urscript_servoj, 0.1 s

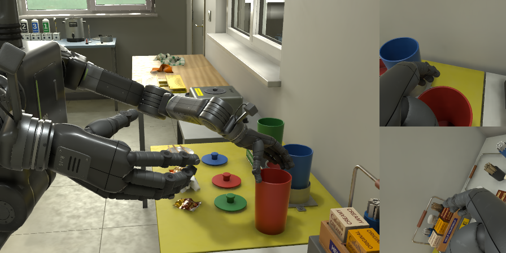R joints 1 54 56 115 -94 78 -90, 384 -469 460, 64 76 -8, 70 -63 -34, 96, tips 15 -12 123, 21 106 124, 4 106 125, -13 107 122, -28 104 102. L joints 64 14 -67 78 18 -77 112, 643 19 170, 37 -42 -83, -74 -67 1, 96, tips 15 19 119, 21 -113 120, 4 -114 122, -13 -114 117, -28 -110 98. Torso joints 343. Base. Camera 433 -979 662, -2 94 -34, 100 1 0
servoj([0.0222, 0.9372, 0.9822, 2.0099, -1.6475, 1.3641, -1.5648]) # right
rq_move(0) # right
set_thumb([0.015, -0.012, 0.123]) # right
set_index([0.021, 0.106, 0.124]) # right
set_middle([0.004, 0.106, 0.125]) # right
set_ring([-0.013, 0.107, 0.122]) # right
set_little([-0.028, 0.104, 0.102]) # right
servoj([1.1163, 0.2387, -1.1611, 1.3657, 0.3199, -1.3355, 1.9568]) # left
rq_move(0) # left
set_thumb([0.015, 0.019, 0.119]) # left
set_index([0.021, -0.113, 0.120]) # left
set_middle([0.004, -0.114, 0.122]) # left
set_ring([-0.013, -0.114, 0.117]) # left
set_little([-0.028, -0.110, 0.098]) # left
set_torso([0.343])
set_base([0.000, 0.000, 0.0000])

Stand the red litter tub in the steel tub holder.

servoj([1.0864, 0.2300, -1.1759, 1.3410, 0.2803, -1.3038, 1.9704]) # left
set_thumb([0.016, 0.020, 0.119]) # left
set_index([0.021, -0.112, 0.121]) # left
set_ring([-0.012, -0.114, 0.117]) # left
set_little([-0.028, -0.111, 0.097]) # left
